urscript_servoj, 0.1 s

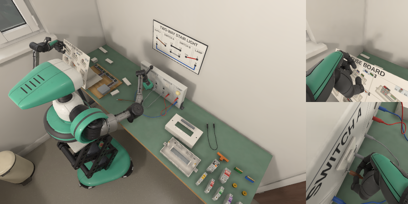R joints 70 10 -60 61 38 -89 139, 652 -41 79, 35 49 -80, 7 -86 -50, 1, tips 18 34 106, 19 55 108, 6 45 62, -10 43 56, -22 42 51. L joints -25 44 87 132 71 -91 52, 292 525 345, 57 -25 -78, -56 -81 -16, 13, tips 17 -27 106, 17 -67 107, 7 -43 74, -10 -40 66, -22 -39 60. Torso joints 290. Base. Camera -53 -719 1146, 45 39 -80, 68 -73 2
servoj([1.2186, 0.1735, -1.0539, 1.0677, 0.6686, -1.5525, 2.4307]) # right
rq_move(253) # right
set_thumb([0.018, 0.034, 0.106]) # right
set_index([0.019, 0.055, 0.108]) # right
set_middle([0.006, 0.045, 0.062]) # right
set_ring([-0.010, 0.043, 0.056]) # right
set_little([-0.022, 0.042, 0.051]) # right
servoj([-0.4345, 0.7685, 1.5188, 2.3063, 1.2370, -1.5839, 0.9128]) # left
rq_move(220) # left
set_thumb([0.017, -0.027, 0.106]) # left
set_index([0.017, -0.067, 0.107]) # left
set_middle([0.007, -0.043, 0.074]) # left
set_ring([-0.010, -0.040, 0.066]) # left
set_little([-0.022, -0.039, 0.060]) # left
set_torso([0.290])
set_base([0.000, 0.000, 0.0000])

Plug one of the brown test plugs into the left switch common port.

servoj([1.2208, 0.1704, -1.0538, 1.0600, 0.6682, -1.5491, 2.4277]) # right
rq_move(255) # right
set_thumb([0.020, 0.047, 0.100]) # right
set_index([0.022, 0.043, 0.100]) # right
set_middle([0.006, 0.045, 0.063]) # right
set_little([-0.021, 0.042, 0.051]) # right
servoj([-0.4349, 0.7695, 1.5170, 2.3053, 1.2359, -1.5828, 0.9133]) # left
set_index([0.017, -0.068, 0.107]) # left
set_little([-0.021, -0.039, 0.060]) # left
set_base([0.000, 0.000, 0.0003])
